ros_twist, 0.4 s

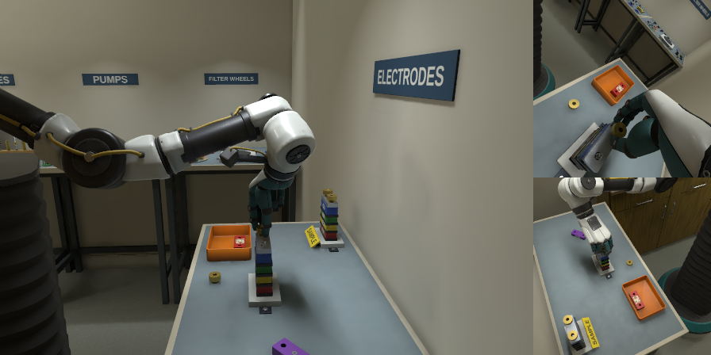R 539 -373 138, -1 0 -100, 19 98 0, 21, tips 16 29 125, 24 64 126, 7 65 126, -10 41 66, -22 39 59. Base. Camera 196 -998 432, 48 84 -26, 87 -49 0

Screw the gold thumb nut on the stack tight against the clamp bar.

twist: {linear: {x: -0.001, y: -0.001, z: 0.001}, angular: {x: -0.01, y: -0.01, z: -0.21}}
gripper: {position: 0.003}
thumb: {thumb_x: 0.002, thumb_y: 0.033, thumb_z: -0.012}
index: {index_x: -0.003, index_y: -0.015, index_z: -0.007}
middle: {middle_x: -0.001, middle_y: -0.016, middle_z: -0.007}
ring: {ring_x: 0.000, ring_y: 0.000, ring_z: -0.007}
little: {little_x: 0.002, little_y: 0.001, little_z: -0.005}
cmd_vel: {linear: {x: 0.000, y: 0.000}, angular: {z: 0.000}}
